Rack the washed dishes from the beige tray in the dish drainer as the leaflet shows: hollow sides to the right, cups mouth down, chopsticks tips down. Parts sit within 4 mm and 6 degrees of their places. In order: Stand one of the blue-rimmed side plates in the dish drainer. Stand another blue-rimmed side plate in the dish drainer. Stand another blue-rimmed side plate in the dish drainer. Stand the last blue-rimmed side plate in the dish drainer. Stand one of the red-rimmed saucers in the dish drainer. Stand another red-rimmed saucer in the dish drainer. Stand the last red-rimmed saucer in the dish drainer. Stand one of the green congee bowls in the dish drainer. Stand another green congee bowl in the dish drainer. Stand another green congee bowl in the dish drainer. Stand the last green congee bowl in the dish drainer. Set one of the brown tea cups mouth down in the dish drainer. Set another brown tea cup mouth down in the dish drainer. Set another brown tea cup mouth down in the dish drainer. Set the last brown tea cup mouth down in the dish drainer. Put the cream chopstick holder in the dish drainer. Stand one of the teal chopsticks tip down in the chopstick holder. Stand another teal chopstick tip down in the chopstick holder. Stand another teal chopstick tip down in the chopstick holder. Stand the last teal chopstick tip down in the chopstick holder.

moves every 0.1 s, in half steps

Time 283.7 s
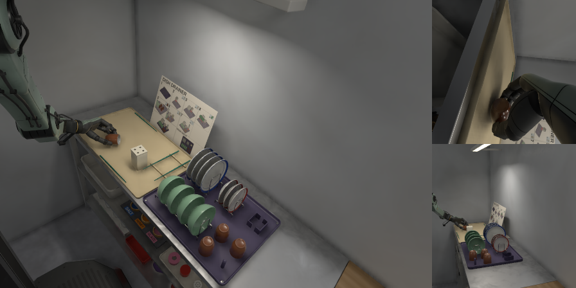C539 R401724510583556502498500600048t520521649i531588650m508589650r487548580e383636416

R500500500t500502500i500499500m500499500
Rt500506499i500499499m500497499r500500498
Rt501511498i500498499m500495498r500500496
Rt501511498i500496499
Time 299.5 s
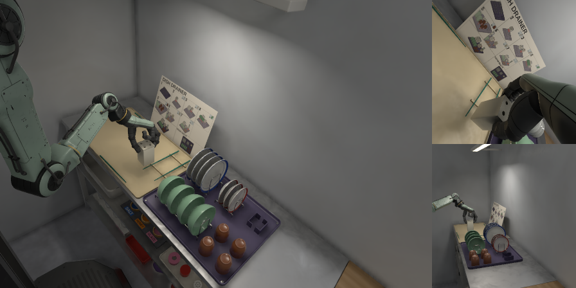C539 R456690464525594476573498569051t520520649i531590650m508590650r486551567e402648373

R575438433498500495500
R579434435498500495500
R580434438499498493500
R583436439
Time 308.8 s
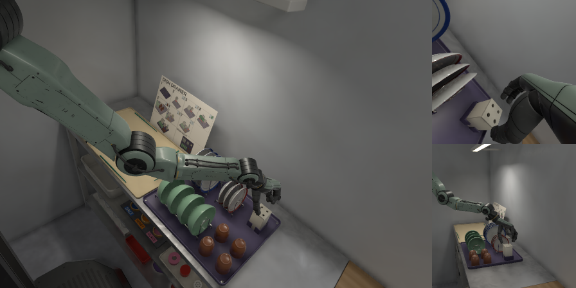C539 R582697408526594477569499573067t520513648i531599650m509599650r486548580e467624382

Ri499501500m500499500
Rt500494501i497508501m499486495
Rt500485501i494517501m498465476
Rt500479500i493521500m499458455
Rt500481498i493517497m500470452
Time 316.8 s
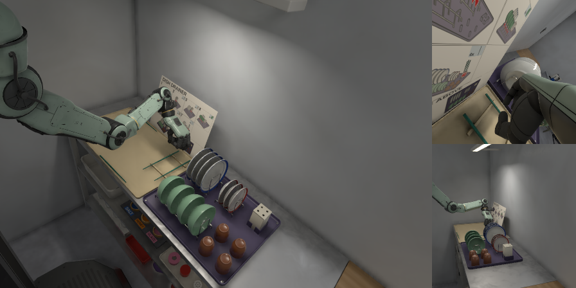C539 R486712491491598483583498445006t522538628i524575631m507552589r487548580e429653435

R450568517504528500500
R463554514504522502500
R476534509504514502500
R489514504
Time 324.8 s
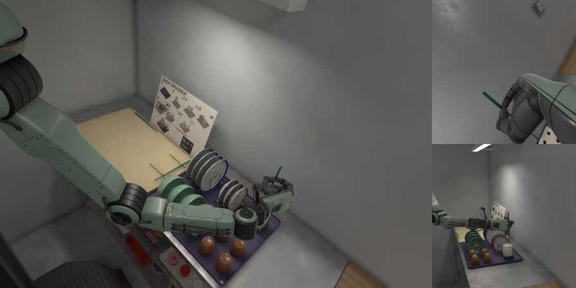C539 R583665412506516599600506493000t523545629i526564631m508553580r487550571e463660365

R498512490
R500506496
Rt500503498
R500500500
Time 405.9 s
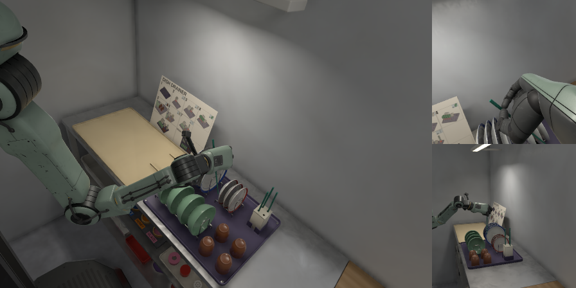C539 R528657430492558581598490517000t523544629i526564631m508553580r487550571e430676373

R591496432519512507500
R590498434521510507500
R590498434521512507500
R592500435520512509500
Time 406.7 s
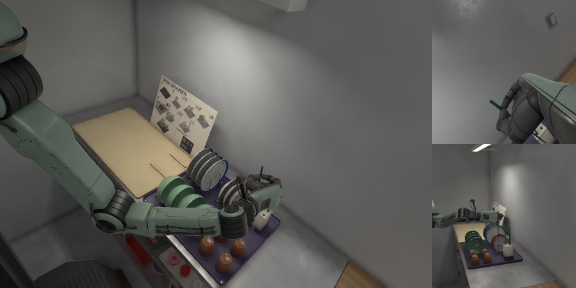C539 R568655404499529596600499501000t523544629i526564631m508553580r487550571e455665362

R560506466513508506500
R556506471511508505500
R557506472511508505500
R553506472511508505500
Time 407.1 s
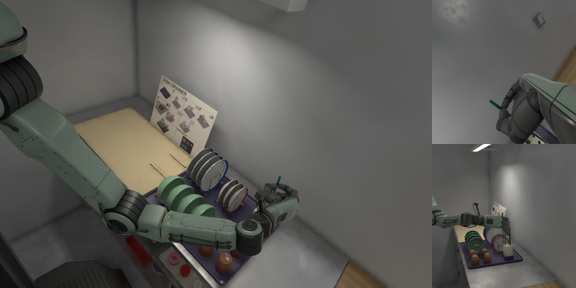C539 R581656396503520598600504496000t523544629i526564631m508553580r487550571e464658358

R544504476509506504500
R530504483505504503500
R514502493502504501500
hold
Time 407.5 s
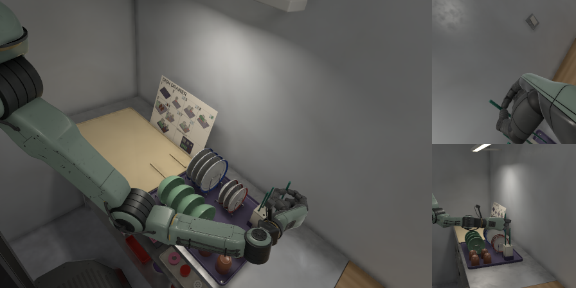C539 R587657393505516599600506494000t523544629i526564631m508553580r487550571e469653356

hold
hold
hold
R496502514
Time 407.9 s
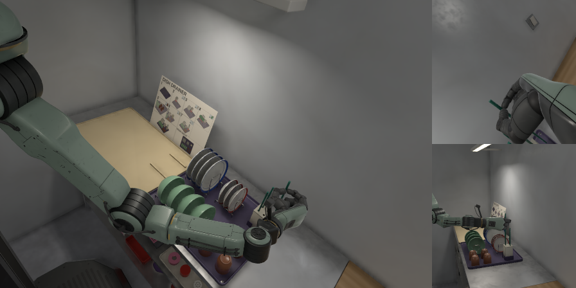C539 R587657394506516599600506493000t523544629i526564631m508553580r487550571e469654356

R492506527
R488508534
R488508534
R492508532
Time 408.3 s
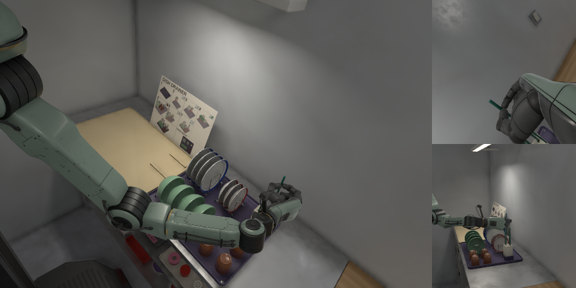C539 R584659401505516599600506494000t523544629i526564631m508553580r487550571e466657360

R493506525
R495504515
hold
hold
hold
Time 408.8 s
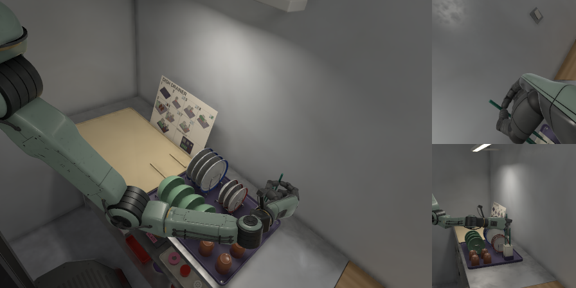C539 R583659404506516599600506494000t523544629i526564631m508553580r487550571e465658361

R495502497
R490506498
R491510500
R496510503
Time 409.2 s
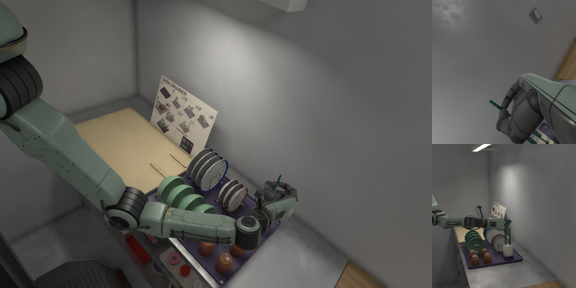C539 R582661404506516599600506493000t523544629i526564631m508553580r487550571e464659361

R500510504
R503510504
R503510504
R503510504
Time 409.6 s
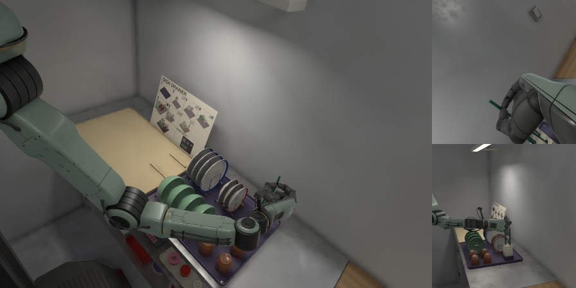C539 R582663404505516599600506494000t523544629i526564631m508553580r487550571e464659362

R500512500
R497512496
R497508496
hold
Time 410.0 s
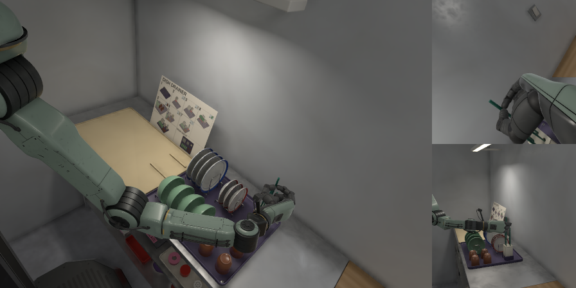C539 R582665404505516599600506494000t523544629i526564631m508553580r487550571e464659362

hold
R503518499501500503500
R506538496503500504500
R509546495503500504500
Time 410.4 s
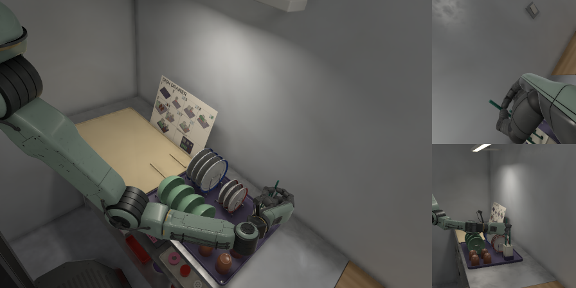C539 R583669404505515599600507494000t523544629i526564631m508553580r487550571e465658361

R507548494503500504500
R504548495
R500546496502500501500
R499536497
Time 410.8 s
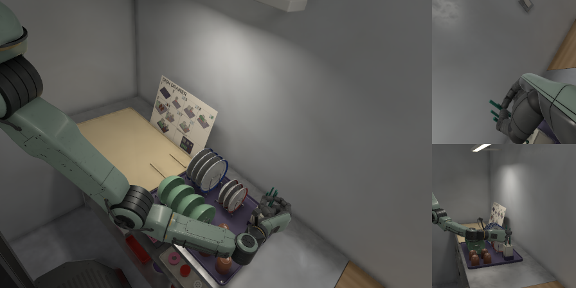C539 R584680403505513599599509494000t523544629i526564631m508553580r487550571e468655360

R499528497
R499524497502500501500
R501520498
R501510498
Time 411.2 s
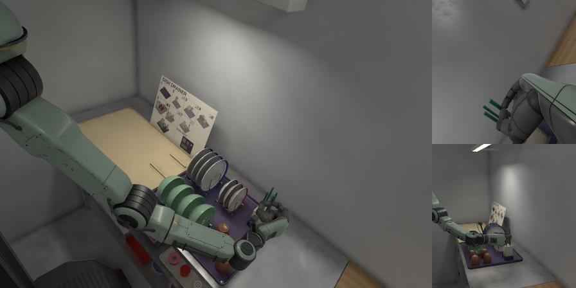C539 R584685402505511599599509494000t523544629i526564631m508553580r487550571e471653360

hold
hold
hold
Rt501501499i500499499
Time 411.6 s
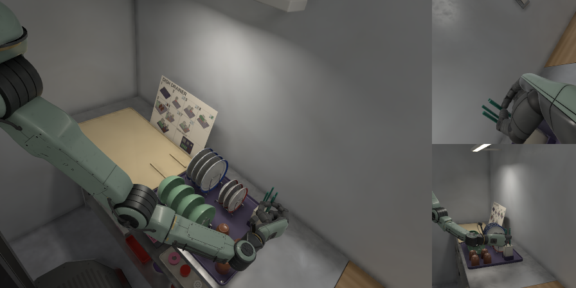C539 R584686402505512599599509494000t523544629i526564631m508553580r487550571e471653360

Rt501500500i500499500
Rt500499500i500501500
hold
Rt500498500i500502500
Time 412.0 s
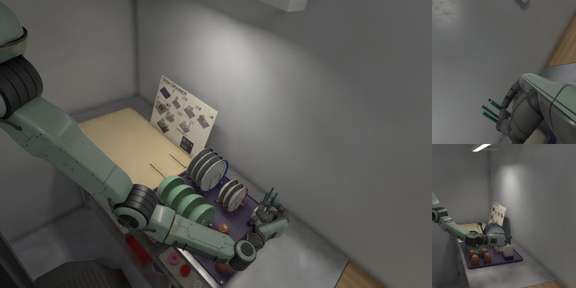C539 R584686402505512599599509494000t523543629i526565631m508553580r487550571e471653360

Rt500496500i499507500m500500504r500499504
Rt500495500i499508500m500500506r500499506
Rt500497500i499506500m500500507r500499506
Rt499499500m500500505r500499505
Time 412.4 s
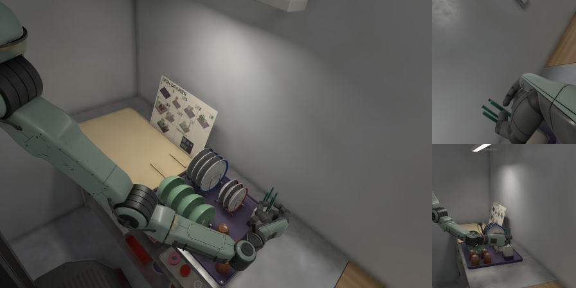C539 R584686402505512599599509494004t523539629i524573631m508552587r487549577e471653360

hold
Rm500500502
Rt500501500r500500501
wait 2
R501496498
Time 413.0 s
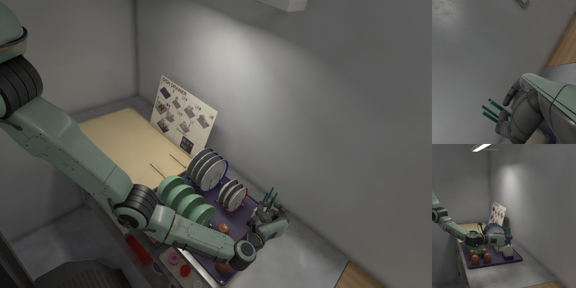C539 R584686402505512599599509494004t522540629i524573631m508552590r487548580e471653360

R500492496
R500482487
R498468477
R492458465t500498500i499502500
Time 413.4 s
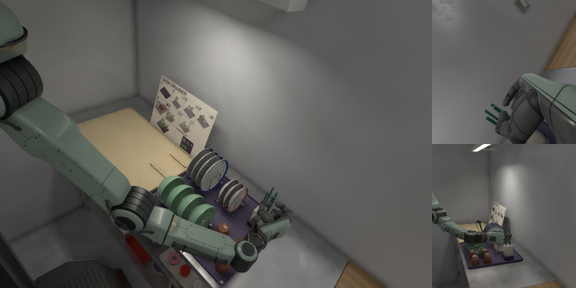C539 R584680398505512599599509494004t522540629i524573631m508552590r487548580e469654359

R484458459
R473462459t500497500i499503500
R464466459t500495500i499504500
R459472459t500497500i500502500
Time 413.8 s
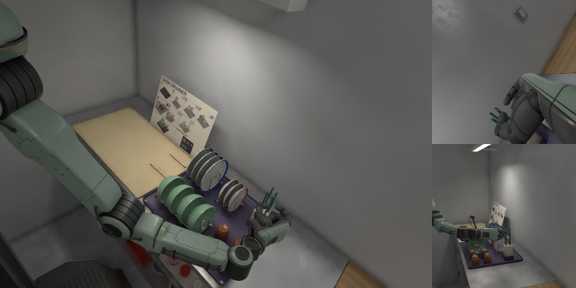C539 R577672388505512599599509494010t522535629i523577631m508552590r487548580e462659356

R459474459t500495500i499505500
R459474459t500498500i500502500
R460474457t500495500i499505500
R463476461t500498500i500502500
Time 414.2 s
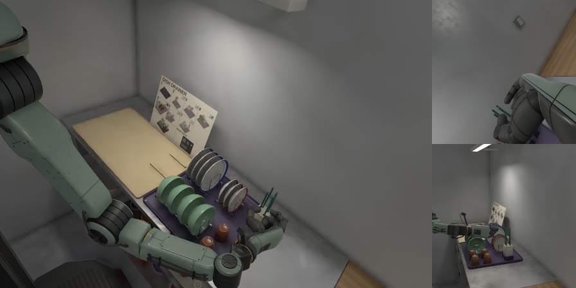C539 R568667379505512599599509494016t522531629i523581631m508552590r487548580e454664353

R470480469t500495500i499505500
R480488482t500494500i499506499
R493494492
hold
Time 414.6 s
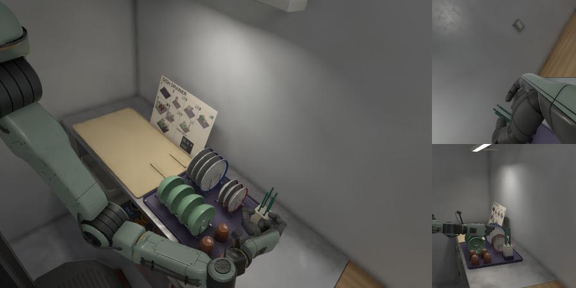C539 R565664375505512599599509494025t522525629i522588630m508552590r487548580e451665351

Ri500501500
hold
R501498512493500501500t499496502i499503502
R508494530480498504500t499496503i499503503
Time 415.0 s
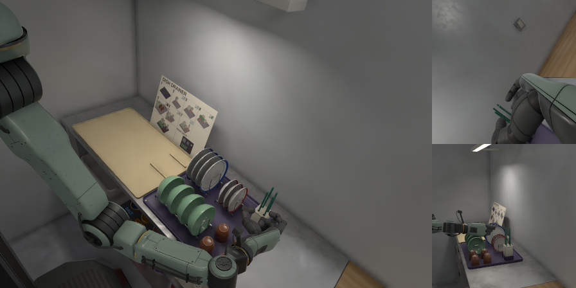C539 R565664377504516599599510494029t521523630i522590631m508552590r487548580e452665352

R515490544470498508500
R516488551465498508500t498496506i499504506
R515488558463498509500t497497505i499503505
R519484564460498510500t496495509i498506509
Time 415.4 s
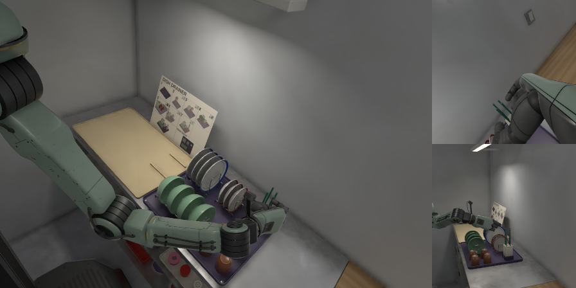C539 R568663389501542591599515492036t519518636i520594638m508552590r487548580e456663356

R520482567459496512500t499499502i499501502
R520486567459496512500t500497506i499503506
R522492567460498510500t501498503i500501502
R520496567458498509500t501495507i500505508
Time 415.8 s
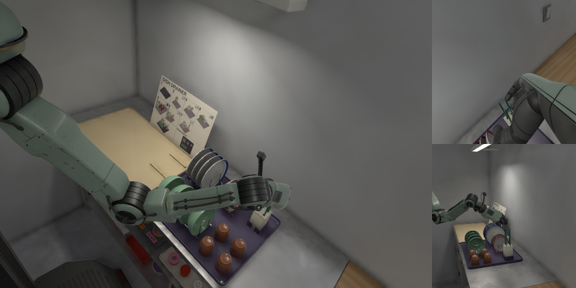C539 R573662403494567574597521489041t518515643i519598644m508552590r487548580e467657365

R517502563460496510500t501496506
R516508560463496509500i500503505
R515518553468498507500
R513524543472498507500t501499501
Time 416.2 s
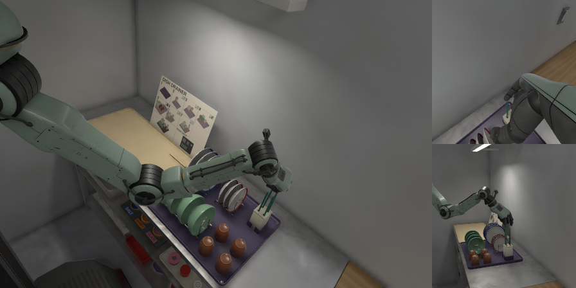C539 R576666415487584553596524485047t519511648i519602650m508552590r487548580e475649377

R507526528480498504500
R503522512491500500500t500499500
R501520503
R500518500
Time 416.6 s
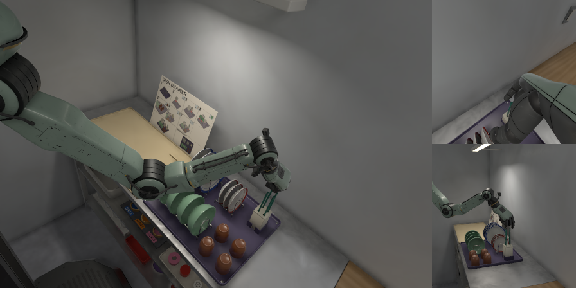C539 R577670417486587548596524484048t519510649i519602650m508552590r487548580e476648381

R500514500500500500500
hold
hold
hold
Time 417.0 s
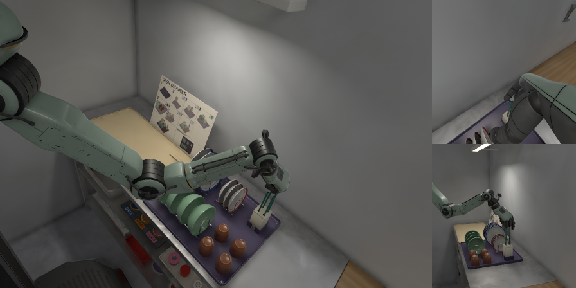C539 R577672417486587548596525484048t519510649i519602650m508552590r487548580e476648381

R497500496
R494502495
R494502493
R494500493
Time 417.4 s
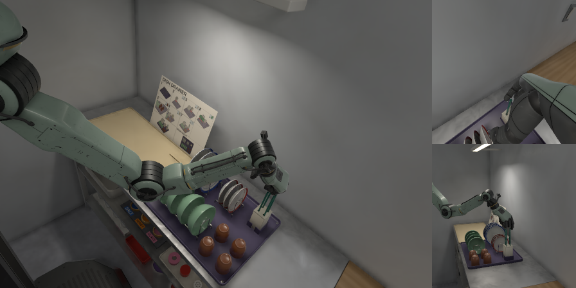C539 R576672416486587548596524484048t519510649i519602650m508552590r487548580e475649380

R494500493
R494500493
R494500493
R496502494
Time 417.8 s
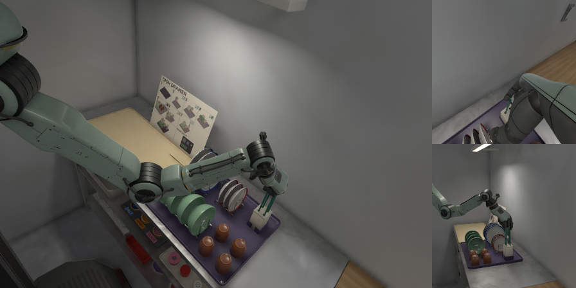C539 R575672414486587548596524484048t519510649i519602650m508552590r487548580e474650379

R497502496
hold
hold
R501488503
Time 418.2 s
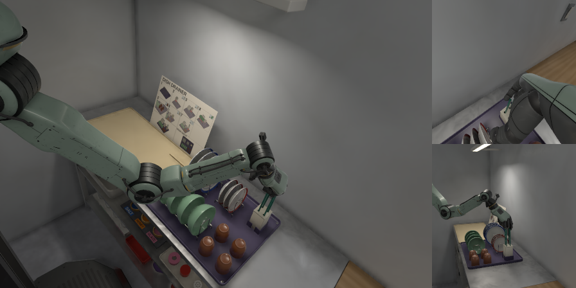C539 R574672414486587548596525484048t519510649i519602650m508552590r487548580e474650379

R502474505
R501456503
R494444493
R477442474
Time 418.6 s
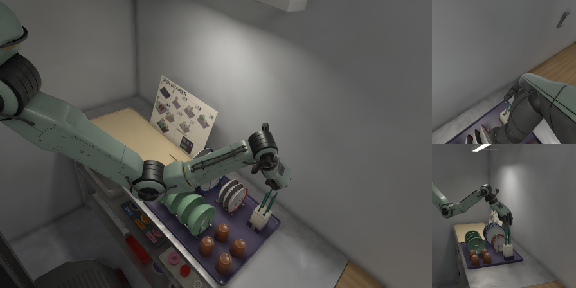C539 R574662413486587548596524484048t519510649i519602650m508552590r487548580e476648379

R460450457
R451458449
R447462444
R447464442
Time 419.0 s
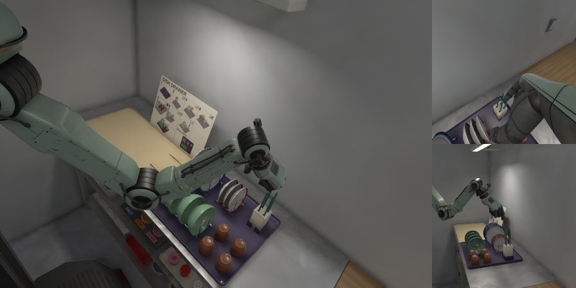C539 R563652402487587548596524483048t519510649i519602650m508552590r487548580e474651374

R450468446
R459474459
R471482471
R485492484
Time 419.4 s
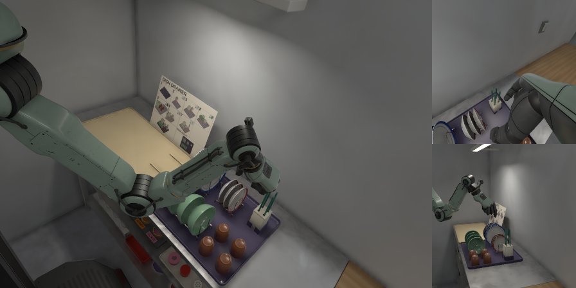C539 R555647393487587548596524483048t519510649i519602650m508552590r487548580e472653369

hold
hold
hold
hold
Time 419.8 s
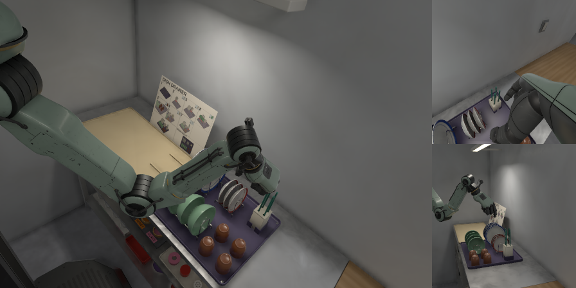C539 R555647393486587548596524484048t519510649i519602650m508552590r487548580e472652369

hold
hold
hold
hold
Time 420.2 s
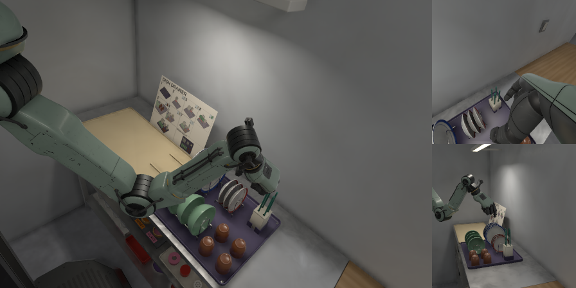C539 R555647393486587548596525484048t519510649i519602650m508552590r487548580e472652369

hold
